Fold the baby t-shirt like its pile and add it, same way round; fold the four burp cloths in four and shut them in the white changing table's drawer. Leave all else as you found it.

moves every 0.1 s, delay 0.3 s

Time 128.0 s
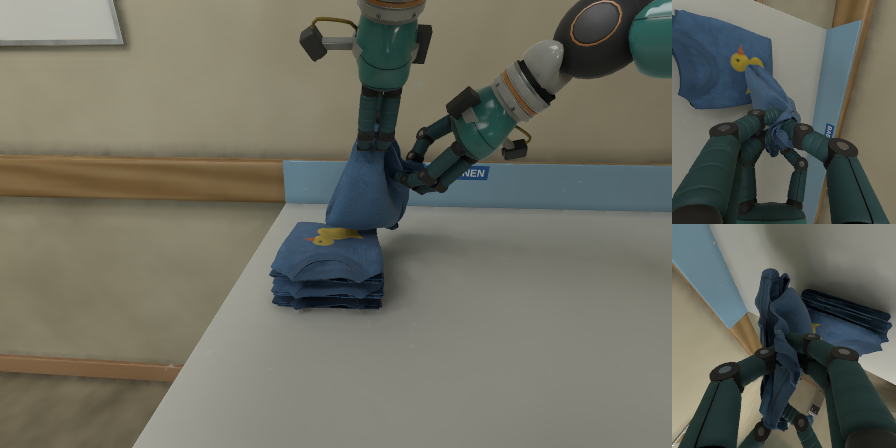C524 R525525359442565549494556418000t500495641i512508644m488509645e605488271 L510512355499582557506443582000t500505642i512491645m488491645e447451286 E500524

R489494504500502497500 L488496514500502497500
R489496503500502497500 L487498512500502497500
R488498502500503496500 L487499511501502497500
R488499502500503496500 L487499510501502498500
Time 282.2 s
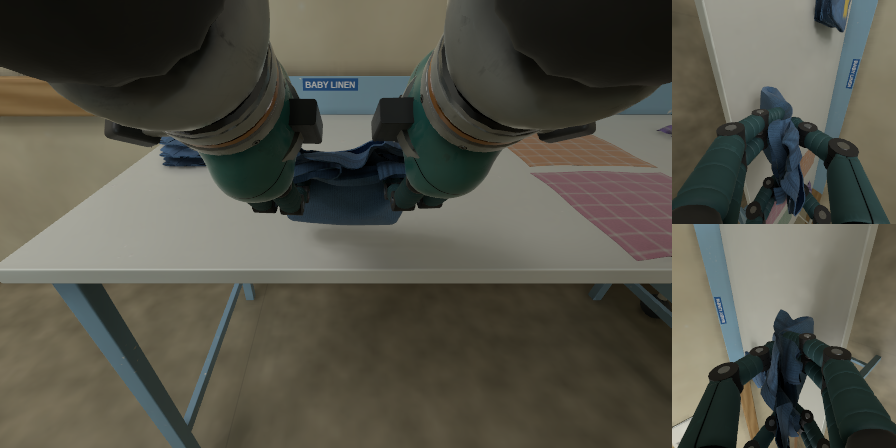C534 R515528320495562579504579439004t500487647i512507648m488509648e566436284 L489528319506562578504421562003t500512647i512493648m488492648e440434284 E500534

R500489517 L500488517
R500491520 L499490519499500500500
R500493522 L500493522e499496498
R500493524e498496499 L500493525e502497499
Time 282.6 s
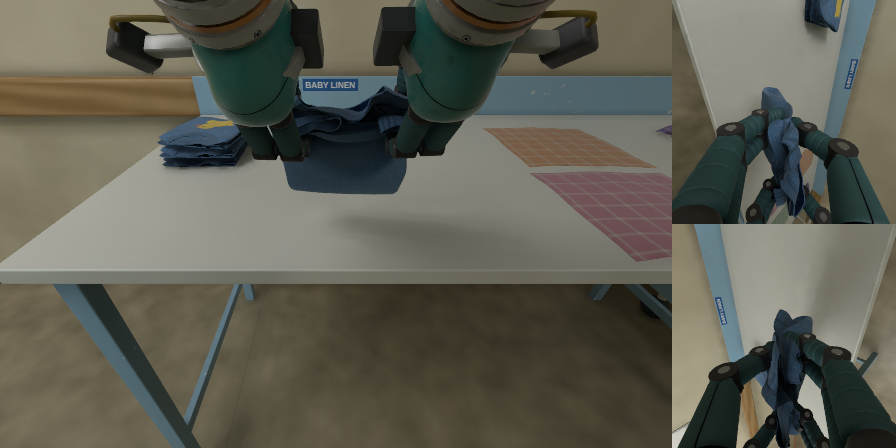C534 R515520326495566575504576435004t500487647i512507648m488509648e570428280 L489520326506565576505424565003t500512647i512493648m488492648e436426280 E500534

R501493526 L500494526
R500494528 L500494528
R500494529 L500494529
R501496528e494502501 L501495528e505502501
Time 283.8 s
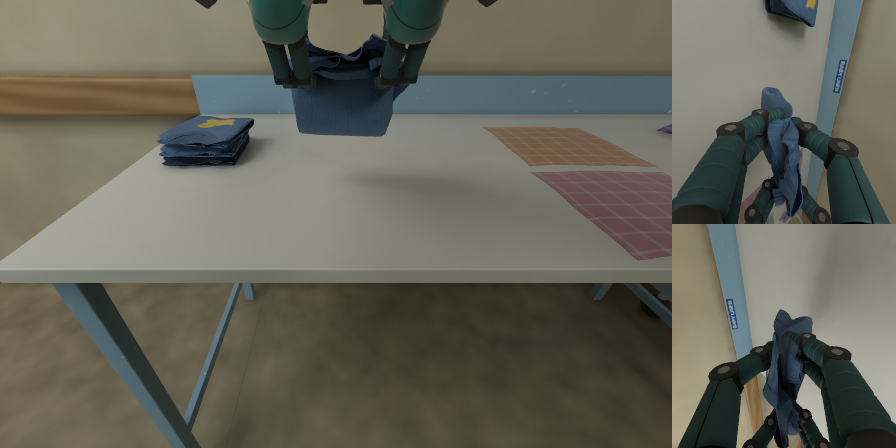C534 R515512358495566575504575434004t500487647i512507648m488509648e568428281 L489512358506566575505425566003t500512647i512493648m488492648e438427281 E500534

L499500500
B501501500
B502504500
B504508500
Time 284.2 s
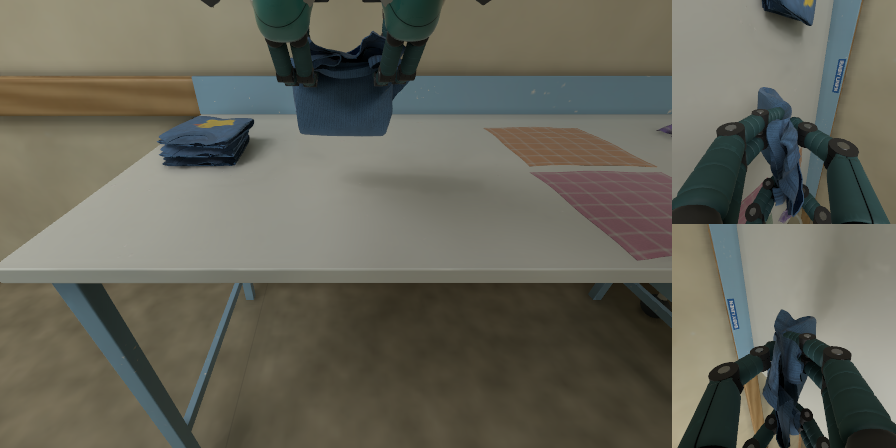C534 R515511360494566575504575435004t500487647i512507648m488509648e568428281 L489512359506566575505425566003t500512647i512493648m488492648e438427281 E500534

B507513500
B509517500
R499500501 B511521500
B513525500
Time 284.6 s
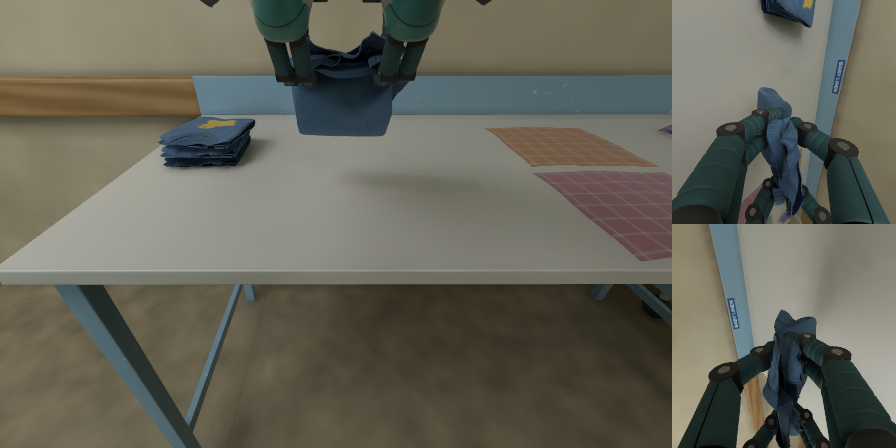C534 R515511360494566575504576435004t500487647i512507648m488509648e567428281 L489511359506566575505425566003t500512647i512493648m488492648e438427281 E500534

B514528500
B516530500
B517533500
B518535500
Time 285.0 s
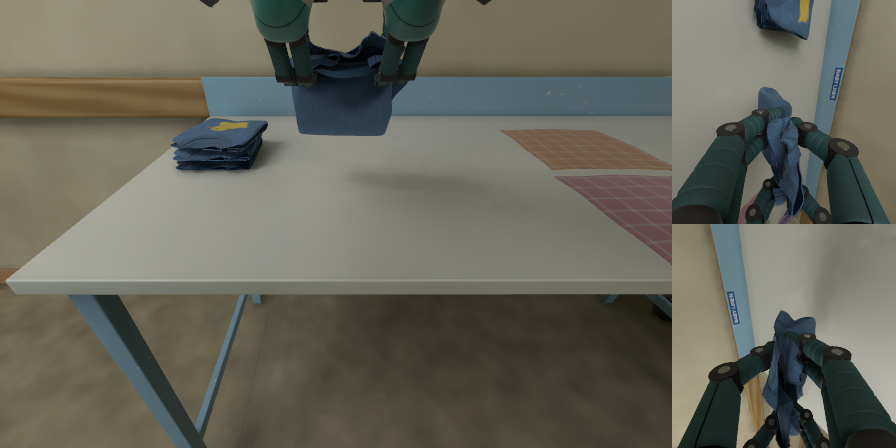C534 R515511359494566575504575435004t500487647i512507648m488509648e567428281 L489511359506566575505425566003t500512647i512493648m488492648e438427281 E500534

B519536500
B519537500
B520537500
B520537500
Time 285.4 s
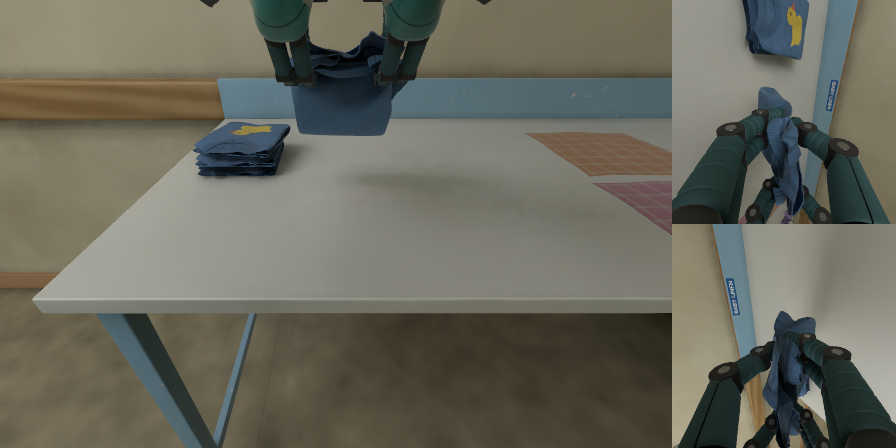C534 R515511359494566575504575435004t500487647i512507648m488509648e568428281 L489512359506566575505425566003t500512647i512493648m488492648e438427281 E500534

B519537500
B518536500
B518534500
B517532500
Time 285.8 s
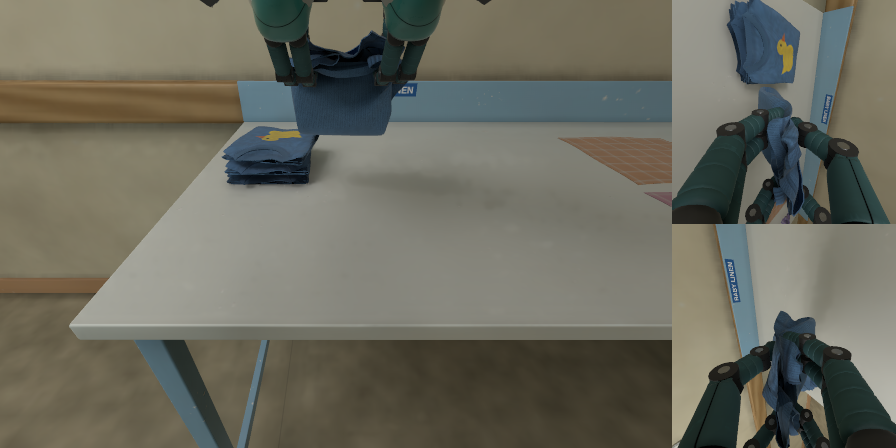C534 R515511359494566575504575435004t500487647i512507648m488509648e568428281 L489512359506566575505425566003t500512647i512493648m488492648e438427281 E500534

B515529500
B513526500
B512522500
B510519500
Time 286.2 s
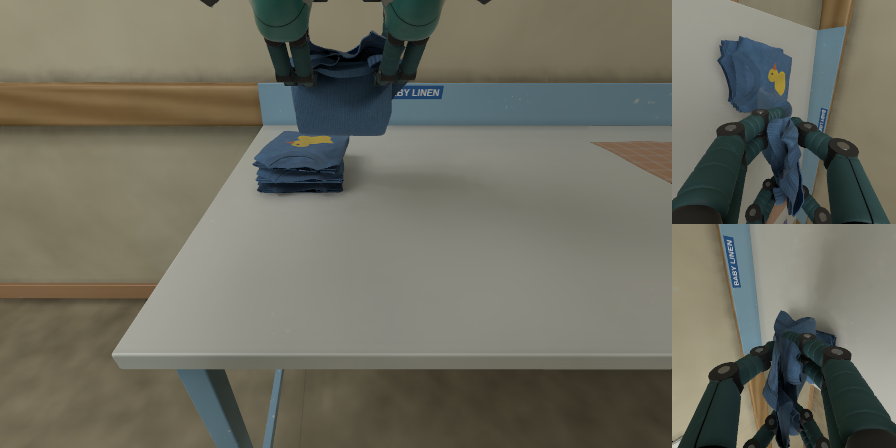C534 R515511359495566575504575435004t500487647i512507648m488509648e568428281 L489512359506566575505425566003t500512647i512493648m488492648e438427281 E500534

B508515500
B506511500
B503507500
hold
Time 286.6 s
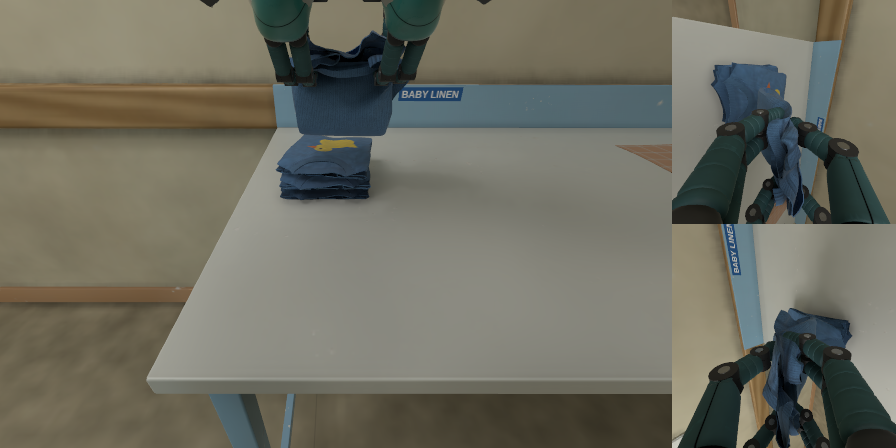C534 R515511359495566575504575435004t500487647i512507648m488509648e568428281 L489512359506566575505425566003t500512647i512493648m488492648e438427281 E500534

hold
hold
hold
hold
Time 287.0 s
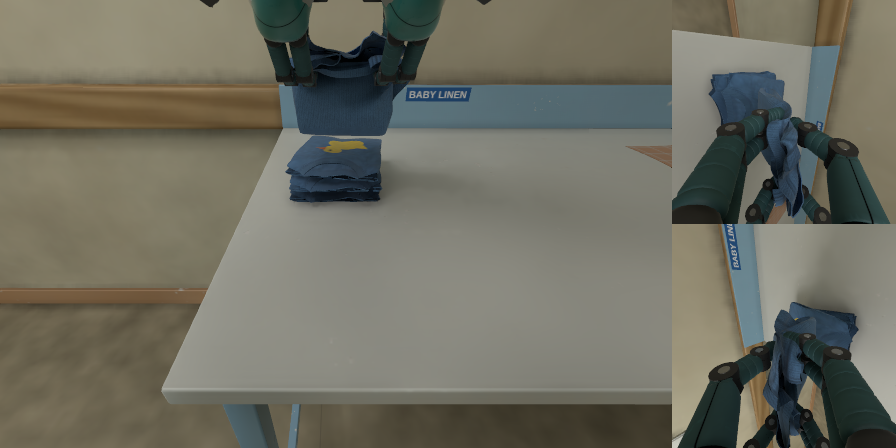C534 R515511359495566575504575434004t500487647i512507648m488509648e568428281 L489512359506566575505425566003t500512647i512493648m488492648e438427281 E500534

hold
hold
R500500501 L500500501
R499501510501501500500 L499501510501501500500
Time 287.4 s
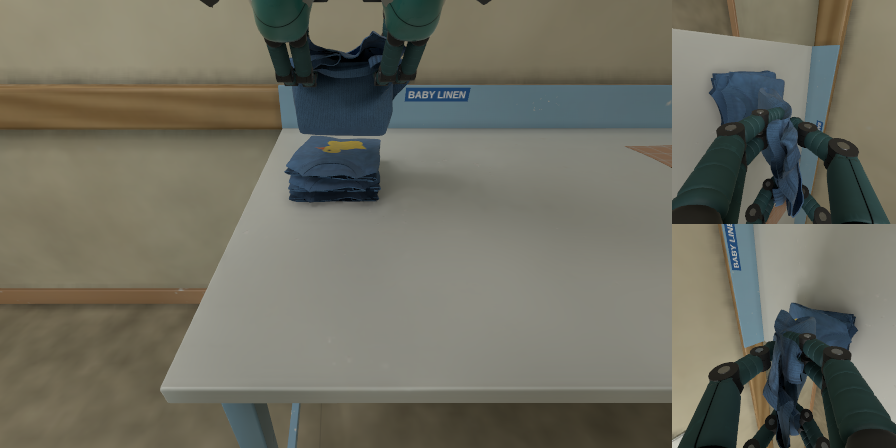C534 R515511359494566575504575434004t500487647i512507648m488509648e568428281 L489512359506566575505425566003t500512647i512493648m488492648e438427281 E500534

R498503519 L498502520501502500500
R497504525501502500500 L498503527501502500500
R497503527501502500500e485512506 L498502529501502500500e498519508
R498503527501502500500e484513506 L498502529501502500500
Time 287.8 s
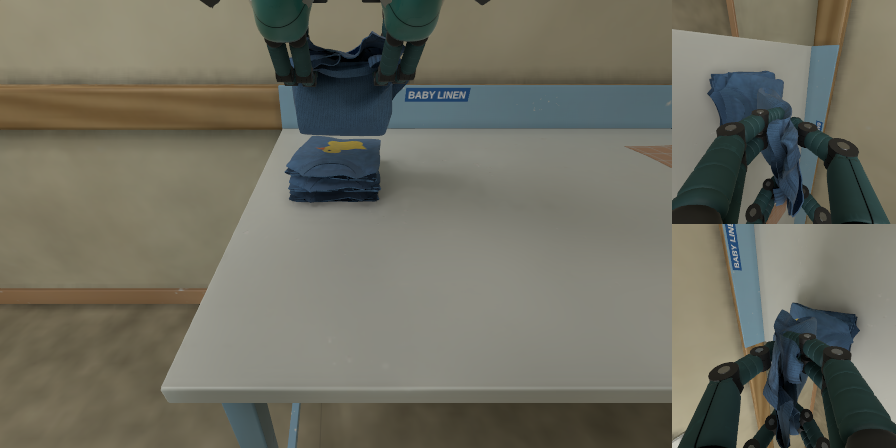C534 R515511361495565576504576435004t500487647i512507648m488509648e567429282 L489512361506565575505424565003t500512647i512493648m488492648e438428282 E500534

R498502527502502500500e486516506 L497502529502502500500
R498503526e486518506 L498502527502502500500
R498505523501501500500 L499503524501502499500
R499506518501502500500 L499504519501502499500
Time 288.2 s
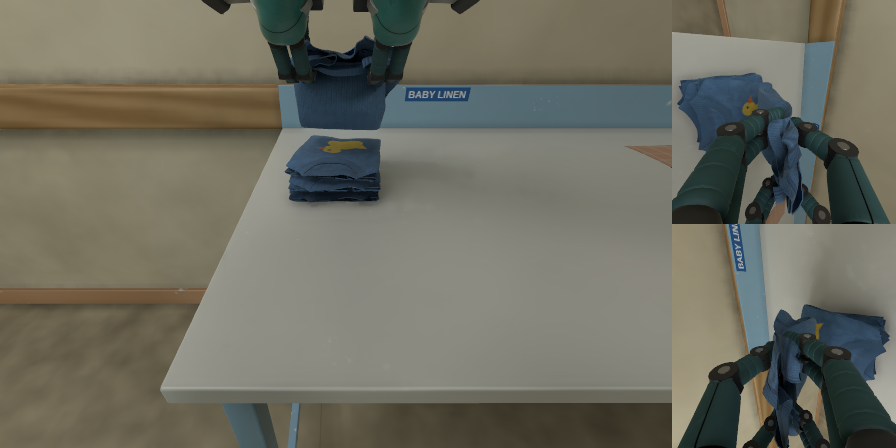C534 R514513373497564576502577436004t500487647i512507648m488509648e561435284 L488513373508565576507424564003t500512647i512493648m488492648e438435285 E500534

R498506513502502500500 L499505514502502500500
R499506508 L499506508
R500509505 L500508505
R500512504 L500510504
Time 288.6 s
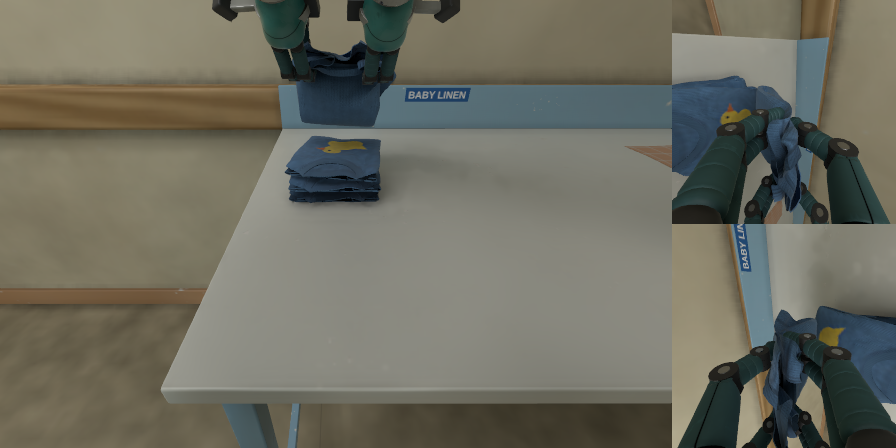C534 R513515383499563578500578437004t500487647i512507648m488509648e556443286 L487514384511563577508422563003t500512647i512493648m488492648e441442286 E500534

R500513504 L500513503
R500513503 L500514502
R500512501 L500513501
R500511497 L500511498
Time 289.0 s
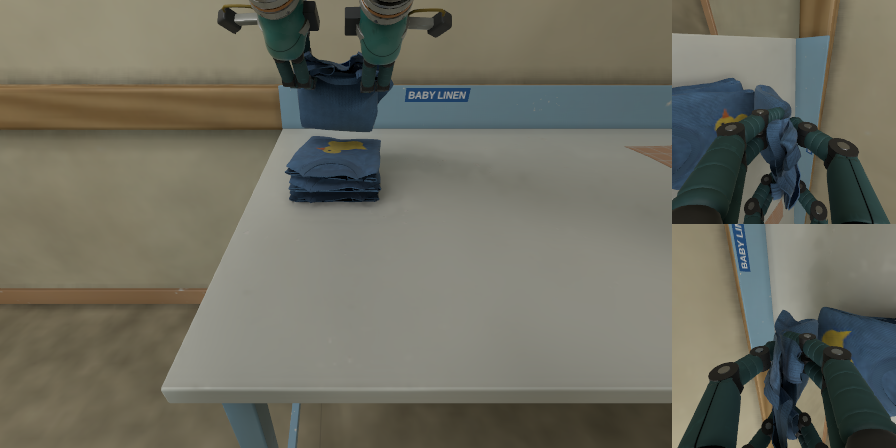C534 R513519386500562578500578438004t500487647i512507648m488509648e554448287 L487518387512562578509422561003t500512647i512493648m488492648e442446288 E500534

R499510494 L500510494
R499509490 L499509490
R499509486e508501501 L498510488
R499508485e510501501 L498511487
